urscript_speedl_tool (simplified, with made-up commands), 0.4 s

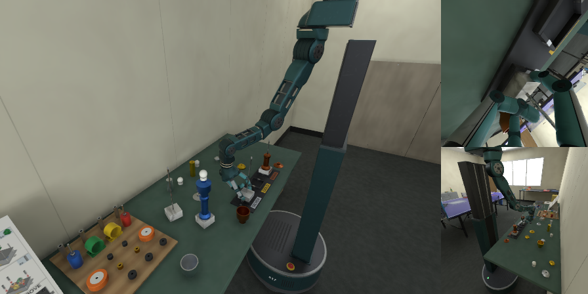R 108 666 781, 53 79 -32, 68 -62 -40, 57, tips 0 30 106, 35 20 156, -34 20 155. Base. Camera 697, 0 47 88, 100 -1 0

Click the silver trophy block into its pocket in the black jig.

speedl(in_tool([0.000, 0.000, 0.002, 0.00, 0.00, 0.00]), a=5)
rq_move(118)
set_thumb([0.000, 0.000, 0.000])
set_index([0.066, 0.038, 0.007])
set_middle([-0.066, 0.036, 0.007])
set_base([0.000, 0.000, 0.000])
